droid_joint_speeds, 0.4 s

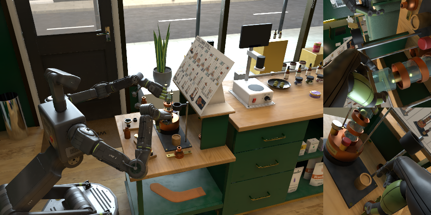R joints 54 60 -18 117 66 -92 25, 478 -312 175, 17 3 -98, 97 18 17, 40, tips 15 9 124, 15 85 125, 6 43 74, -10 40 66, -22 40 60. L joints 88 2 -58 67 71 -51 -67, 630 -152 249, 82 -25 -51, 28 96 -1, 28, tips 14 -17 124, 15 -75 125, 7 -45 63, -10 -43 56, -22 -42 51. Torso joints 191. Base. Camera -321 -1377 1074, 51 70 -50, 80 -60 -1

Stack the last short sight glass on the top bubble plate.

[0.00, 0.00, 0.00, 0.00, 0.00, 0.00, 0.00, 0.58, 0.000, 0.000, 0.000, 0.000, 0.000, 0.000, 0.000, 0.000, 0.000, 0.000, 0.000, 0.000, 0.000, 0.000, 0.000, -0.04, 0.01, -0.01, 0.04, -0.03, 0.03, 0.01, 0.87, 0.000, 0.000, 0.000, 0.000, 0.000, 0.000, 0.000, 0.000, 0.000, 0.000, 0.000, 0.000, 0.000, 0.000, 0.000, 0.000, 0.000, 0.000, 0.000]
